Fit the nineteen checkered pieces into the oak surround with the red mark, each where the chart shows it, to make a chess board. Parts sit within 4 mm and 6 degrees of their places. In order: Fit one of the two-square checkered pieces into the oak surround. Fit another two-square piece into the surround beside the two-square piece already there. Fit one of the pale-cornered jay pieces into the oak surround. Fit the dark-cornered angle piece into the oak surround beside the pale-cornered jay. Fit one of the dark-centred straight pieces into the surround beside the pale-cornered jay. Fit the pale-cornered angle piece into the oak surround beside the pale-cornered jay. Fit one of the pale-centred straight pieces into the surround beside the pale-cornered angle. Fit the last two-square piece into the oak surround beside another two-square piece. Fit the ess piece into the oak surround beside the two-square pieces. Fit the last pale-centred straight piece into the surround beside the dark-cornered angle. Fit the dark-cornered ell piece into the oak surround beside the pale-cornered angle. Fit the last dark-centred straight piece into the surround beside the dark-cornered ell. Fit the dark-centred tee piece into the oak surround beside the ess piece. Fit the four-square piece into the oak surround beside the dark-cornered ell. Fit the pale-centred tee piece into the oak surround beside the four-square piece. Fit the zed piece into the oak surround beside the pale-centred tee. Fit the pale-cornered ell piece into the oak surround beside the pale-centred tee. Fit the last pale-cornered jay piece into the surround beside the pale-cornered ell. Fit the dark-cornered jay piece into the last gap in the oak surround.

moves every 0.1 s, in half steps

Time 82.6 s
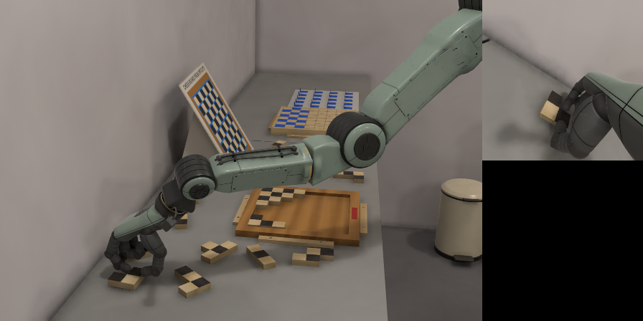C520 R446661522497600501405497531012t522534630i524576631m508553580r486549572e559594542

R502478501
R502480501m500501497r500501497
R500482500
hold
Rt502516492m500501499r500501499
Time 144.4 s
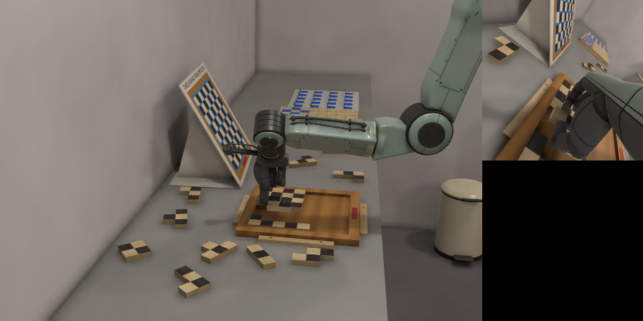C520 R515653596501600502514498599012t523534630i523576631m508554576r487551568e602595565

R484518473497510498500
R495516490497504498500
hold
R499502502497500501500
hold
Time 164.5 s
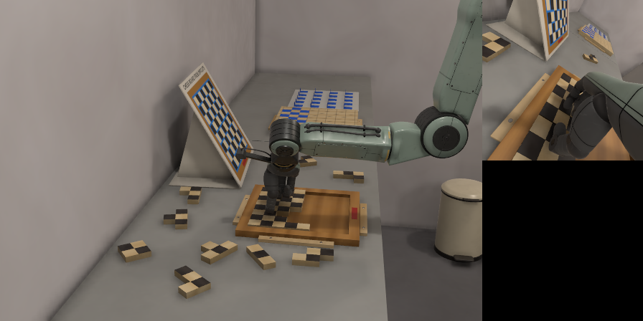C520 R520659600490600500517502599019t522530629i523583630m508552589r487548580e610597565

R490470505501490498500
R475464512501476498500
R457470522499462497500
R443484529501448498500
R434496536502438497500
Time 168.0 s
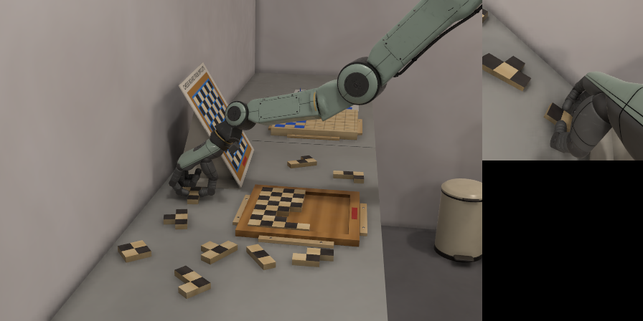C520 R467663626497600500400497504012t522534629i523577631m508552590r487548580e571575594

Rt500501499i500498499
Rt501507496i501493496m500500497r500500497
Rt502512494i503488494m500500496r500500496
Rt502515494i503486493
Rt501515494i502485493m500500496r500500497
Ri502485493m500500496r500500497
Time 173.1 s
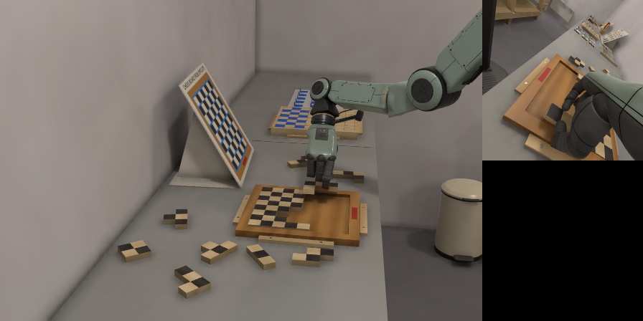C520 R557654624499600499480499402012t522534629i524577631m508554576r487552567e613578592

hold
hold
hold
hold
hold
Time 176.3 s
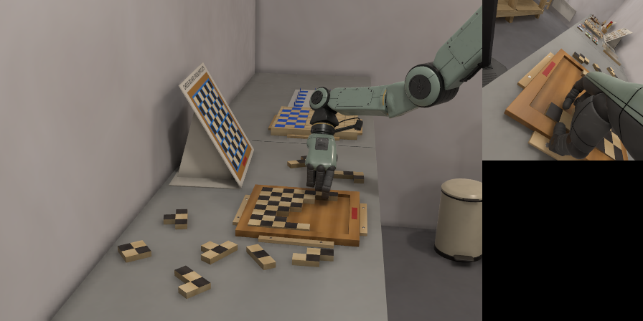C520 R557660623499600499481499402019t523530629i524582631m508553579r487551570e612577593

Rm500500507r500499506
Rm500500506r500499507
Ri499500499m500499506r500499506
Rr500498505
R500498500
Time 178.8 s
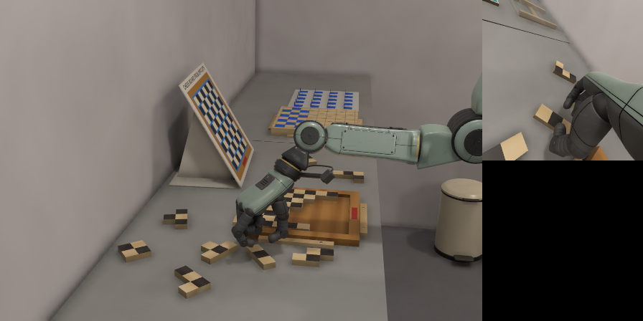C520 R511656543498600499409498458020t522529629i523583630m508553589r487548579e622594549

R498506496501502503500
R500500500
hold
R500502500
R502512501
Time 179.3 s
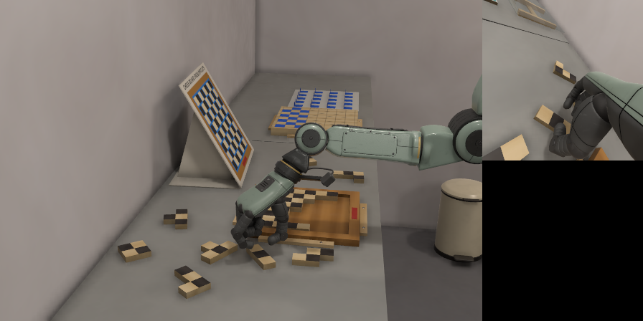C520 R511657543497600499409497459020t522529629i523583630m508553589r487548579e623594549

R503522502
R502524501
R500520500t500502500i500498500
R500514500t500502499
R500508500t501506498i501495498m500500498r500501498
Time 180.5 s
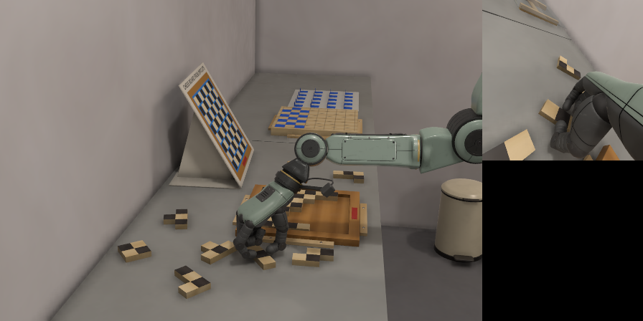C520 R511663543497600499409497459012t522534629i523577631m508552589r487549579e622594549

Rt500502499i500497499
R500502500t501508497i502492496m500500497r500500497
Rt501513494i502487493m500500496
Rt502515493i503486492r500500496
Ri503485492m500500496r500500497
Rt501516493m500500496r500500497
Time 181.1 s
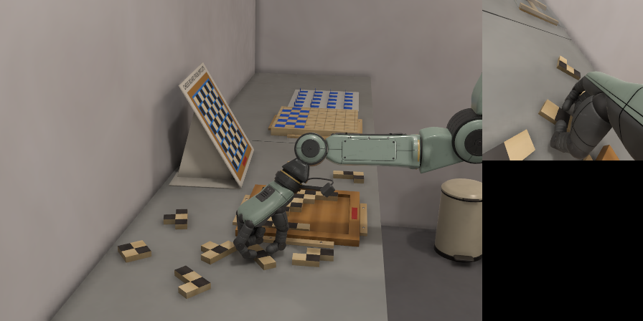C520 R511663543497600499409497459011t523534629i524577631m508552585r487549575e622594549

R500498500m500500496r500500497
R500492500m500500496r500501497
R500484500
R500478500m500500496r500501497
R500478500
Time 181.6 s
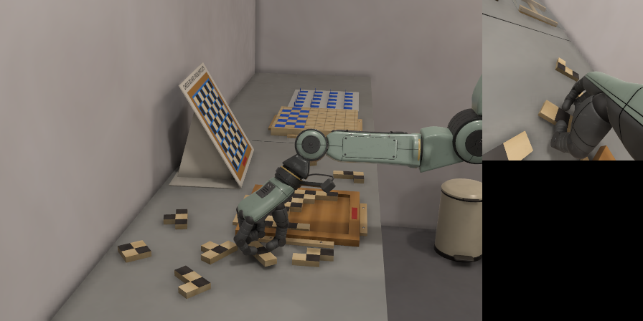C520 R511660543497600499409497459011t522534629i524577631m508553579r487550571e623594549

R500480500t502516493m500501497r500501497
R500488500
R500494500
hold
R500500500
hold
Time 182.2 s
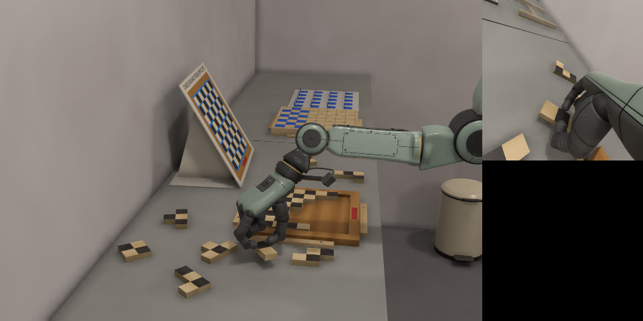C520 R511657543497600499409497459012t522534630i524577631m508553576r487551568e623595549

R504494505500502500500
R513484516500506500500
R529478536500510500500
R548476558500514500500
R564482578498520499500
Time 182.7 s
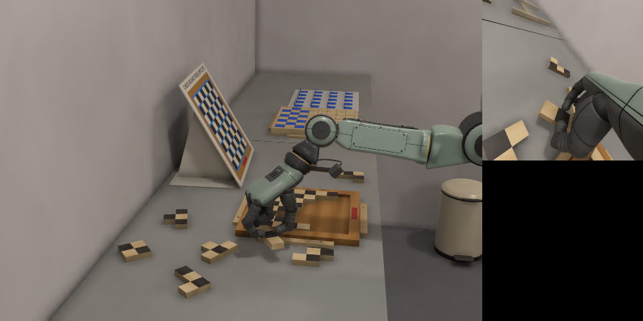C520 R517652551497600499406497466012t522534630i524577631m508553576r487551568e630596549

R572492590499524497500
R575500594501524498500
R576502595501526498500
R578502596501526496500
R576500595501526496500
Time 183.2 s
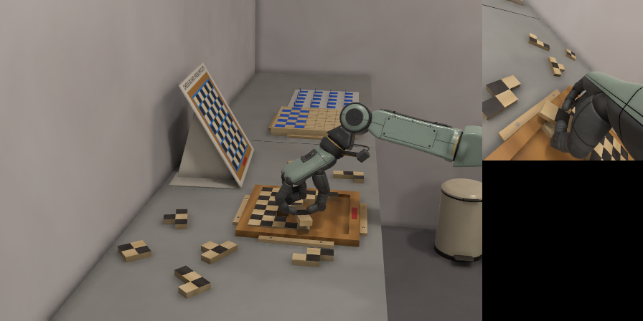C520 R538651576497600499401497489012t522534630i524577631m508553576r487551568e646599548

R576500595502526497500
R578502596502526497500
R578502596502524497500
R576502595502524497500
R567504584502524497500t503516492i502485493m500501500r500501499
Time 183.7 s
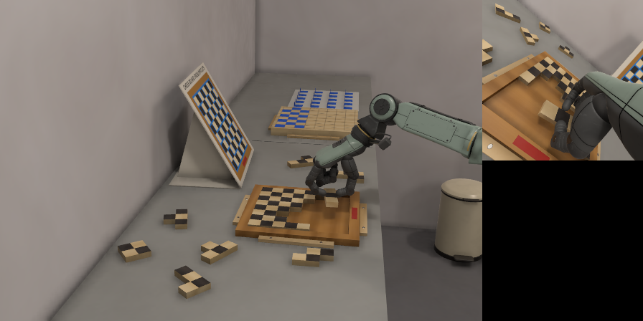C520 R559651603498600499401498513012t522534630i524577631m508553576r487551568e653599545

R554510567501518498500
R537516546501512498500
R520520525
R506518509502502497500
R501508503
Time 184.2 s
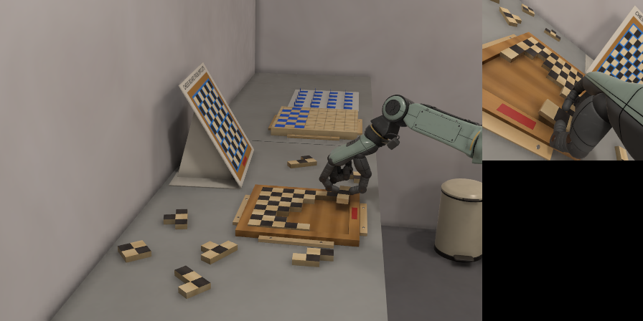C520 R568655614499600499403499522012t524534630i524577631m508554576r487552567e653599545

hold
hold
R500504500501494498500
R499506502501486498500
hold
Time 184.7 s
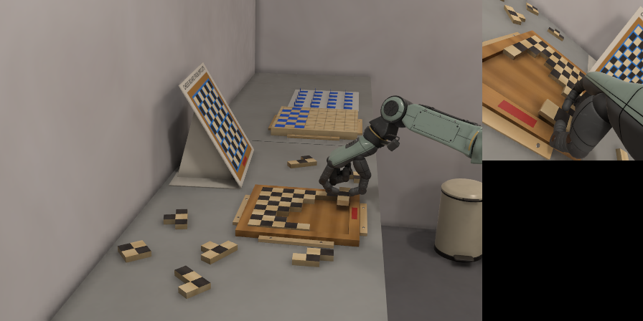C520 R568656614500600500402500517012t524534630i524577631m508554576r487552567e652599546

R501500503500496500500
hold
hold
R499502497
R499504497498500499500
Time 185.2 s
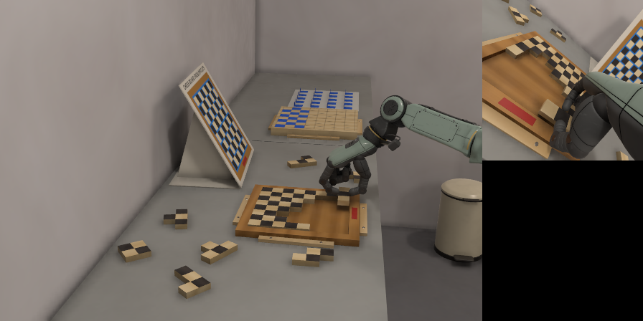C520 R568656614500600501401500516012t524534630i524577631m508554576r487552567e652599547

R500508500
R500510500
R500512500
R500512500
R500510500
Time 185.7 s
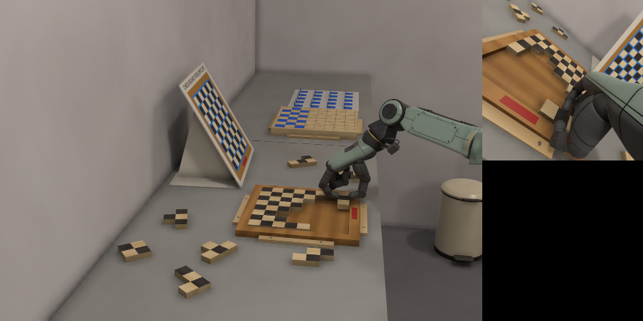C520 R568659614501600500401501516012t524534630i524577631m508554576r487552567e652599547

R500508500
R503504502
R505500503
R503500502
R503500502
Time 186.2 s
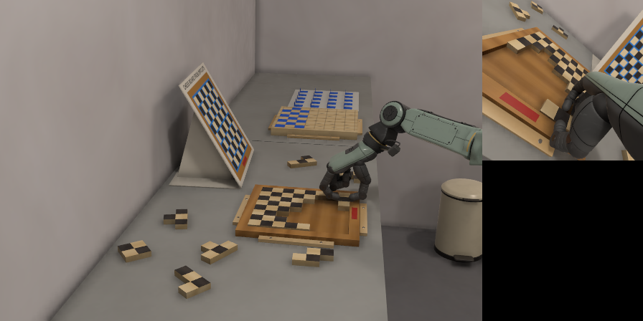C520 R568660614501600500401501516012t524534630i524577631m508554576r487552567e652599547

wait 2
Rt500513494i501489495
Rt500504498i500496498
Rt500499500i501500500
Ri500501500
Rt500498500i500501500
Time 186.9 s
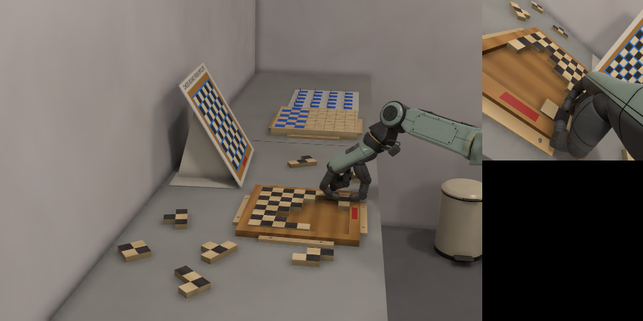C520 R569660614501600500401501516013t524534629i524577631m508554576r487552567e652599547

Rt500498500i499502500
Rt500496500i500504500m500500501r500500501
Rt499496500i499505500m500499506r500498506
Rt499498500m500500507r500497508
Rm500500507r500497508
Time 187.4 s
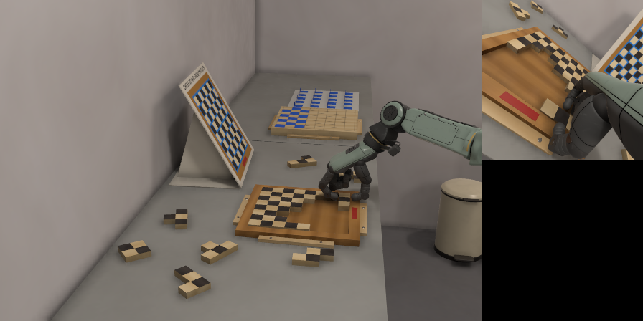C520 R569660615501600500401501516020t523529629i523583631m508554581r487550572e652599547

Rm500500506r500499506
Rm500499505r500500504
Rt500500499i500500499m500499504r500500503
Rm500499503
R500496500
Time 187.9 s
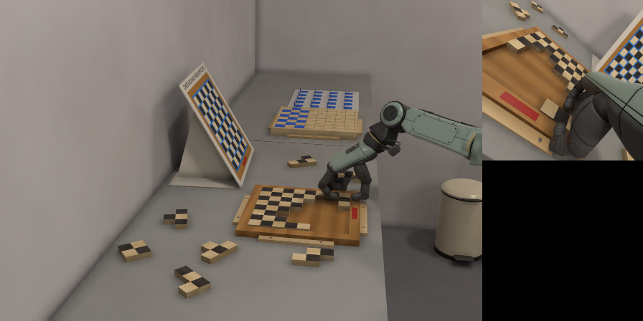C520 R569660615501600500401501516019t523530629i523583630m508553588r487548579e652599547

R497484498
R493472493499502502500
R474464478499504502500
R453462462500508500500
R432474444500514500500
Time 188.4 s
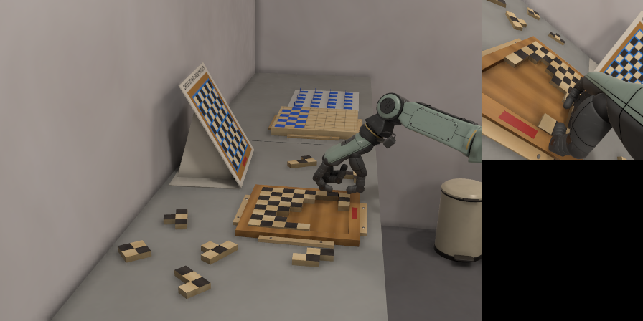C520 R563653610500600500402500519019t523530628i523583630m508552590r487548580e652599546

R418490432501516503500
R411498428501516503500
R410498425501516503500
R407500423501518503500
R405500422501518503500
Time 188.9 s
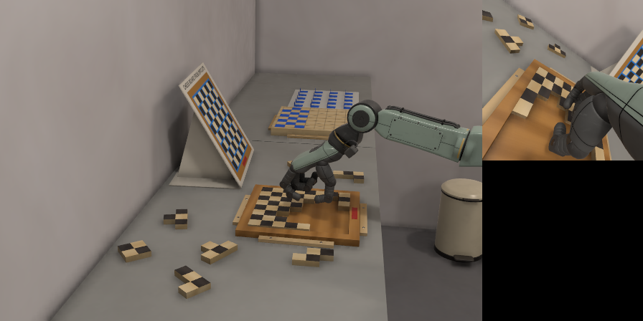C520 R539652590500600501406500535019t523530628i523583630m508552590r487548580e647599548

R404500421499518502500
R402500419499518502500
R400500418501518503500
R402500417501518503500
R400498416499520504500
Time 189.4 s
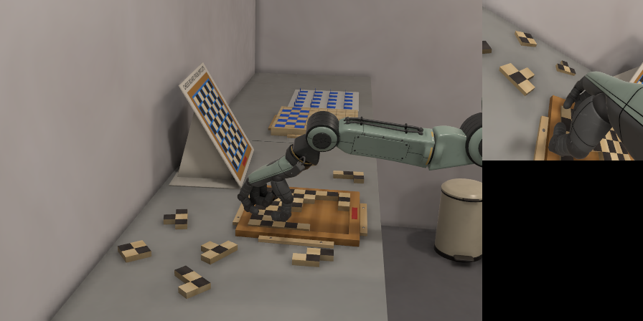C520 R512652567499600501414499551019t523530628i523583630m508552590r487548580e626596547

R400498416499520504500
R409502424501516503500
R424508436500514500500
R437514447499512502500
R452518459501508503500
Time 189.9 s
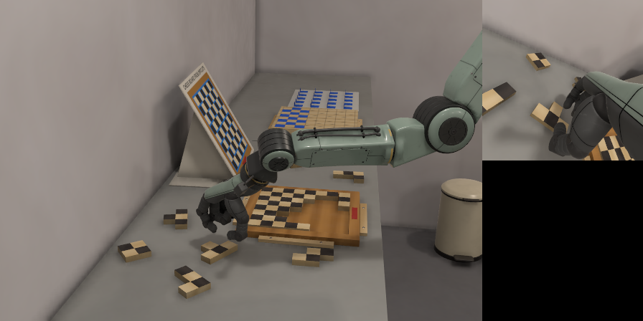C520 R488654547498600502423497564019t523530628i523583630m508552590r487548580e600584539

R469522475501506503500
R484514487499504502500
R495504497
hold
hold
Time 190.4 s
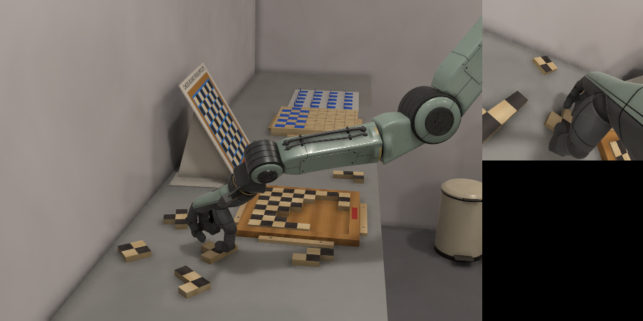C520 R484657544498600502426497567019t523530628i523583630m508552590r487548580e594580537

hold
hold
R502512501
R502520501
R502522501
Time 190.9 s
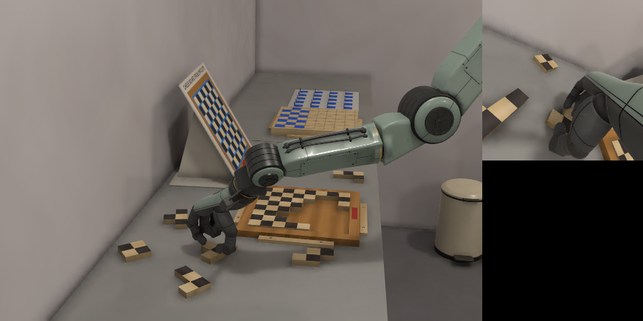C520 R484659544498600502425497567019t523530628i523583630m508552590r487548580e593579537

R500520500t500501500i500499500
R500514500
R498508499t500505499i501495499m500500497r500501498
Rt499500500i500499500m500501500r500501500
Rt500504499i501496499m500500499r500500499
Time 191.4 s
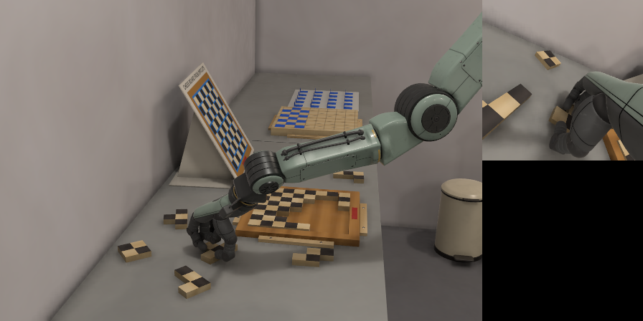C520 R484663544497600502425497567015t523533628i523580630m508553588r487549579e592578536

Rt500499501i500501501m500500502r500499501
Rt500501501i500498501
Rt500503501i500496501r500500501
Rt500504500
Rt500504500i501495500
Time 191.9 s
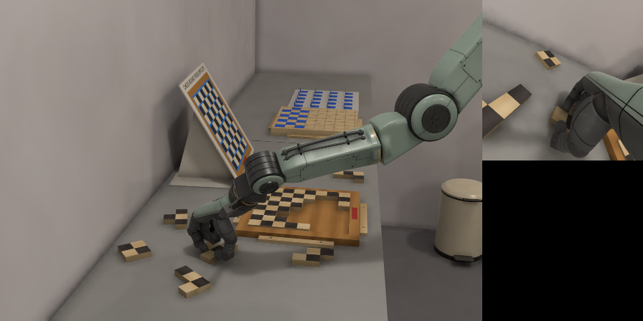C520 R484662544497600502425497567012t522534629i523577631m508552590r487548580e592578536

Rt500502498i500497498
Rt500508496i501492496m500500497r500500497
R500502500t501513494i502487493m500499496r500500496
Rt502515494i503486493
Rt502516493i503485493m500500496r500500497
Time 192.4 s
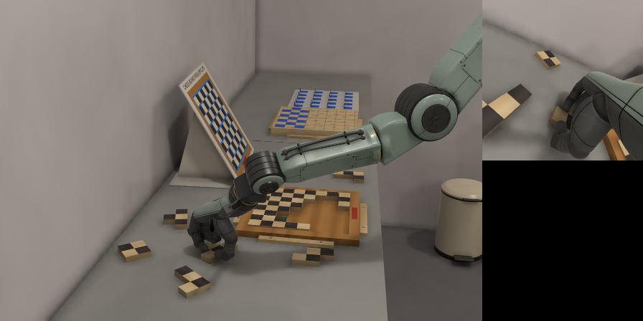C520 R484663544497600502425497567011t522534629i523577631m508552586r487548576e592578536

Rm500500496r500500497
R500498500m500500496r500500497
R500492500m500500496r500501497
R500484500m500500496r500501497
R502478501
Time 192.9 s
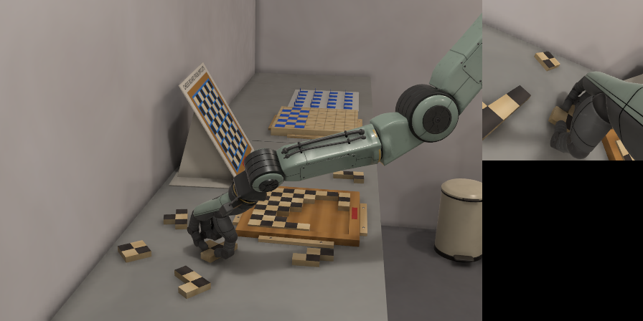C520 R484661544497600502425497567011t522534629i524577631m508552580r487549571e593579537

R500478500m500501497r500501497
R500482500
R500488500
R500494500m500501499r500501498
hold
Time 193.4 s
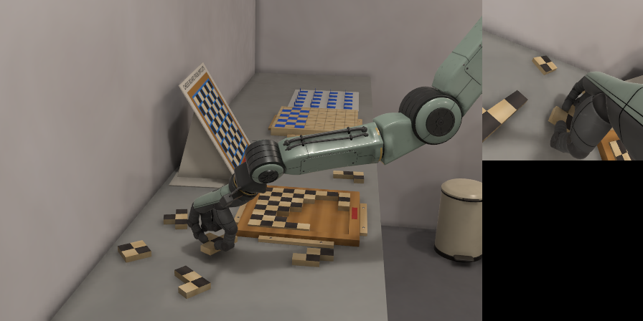C520 R484657544497600502425497567012t522534629i524577631m508553577r487551568e594580537

hold
R511488509500496500500
R525480521500492500500
R542478535500488500500
R556480546501484498500
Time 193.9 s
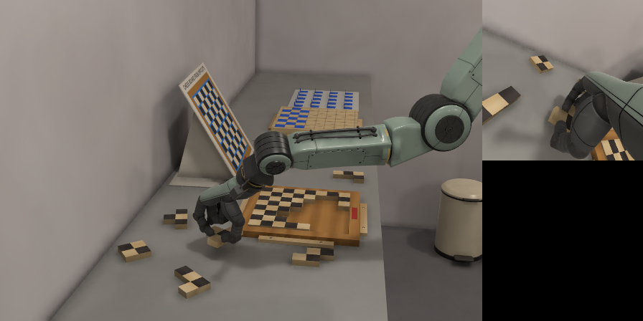C520 R489653548497600502422497562012t523534629i524577631m508554576r487551567e602585540

R568486556501478498500
R581494570501474498500
R593500577501472498500
R596502579501470498500
R595502578501470498500
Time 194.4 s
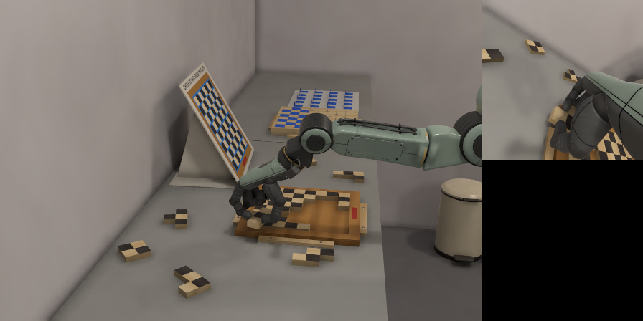C520 R512651567498600503409497541012t523534629i524577631m508554576r487551567e628596548

R593502577501470498500
R582504568501474498500
R565510554501480498500
R543518537501486498500
R521522519
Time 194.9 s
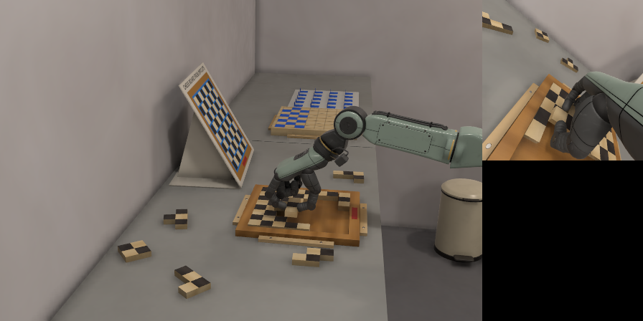C520 R532653583497600503402497520012t523534629i524577631m508554576r487551567e643599549

R507516507
hold
hold
hold
R501504498501498498500
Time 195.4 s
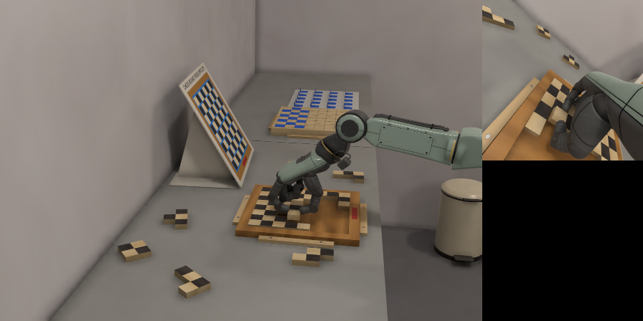C520 R533656584498600503402498519012t523534629i524577631m508554576r487551567e644599549

R501508498502498497500
hold
hold
R500500500
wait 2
R499500502
R499502502
